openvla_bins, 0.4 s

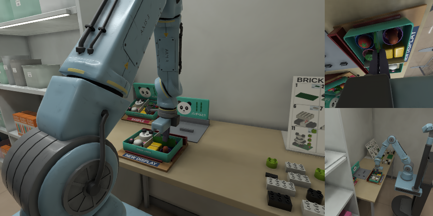R 13 109 650, -4 94 33, -45 27 -85, 2. Base. Camera 367, -3 -95 -30

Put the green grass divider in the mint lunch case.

128 129 128 128 130 128 0 128 128 128
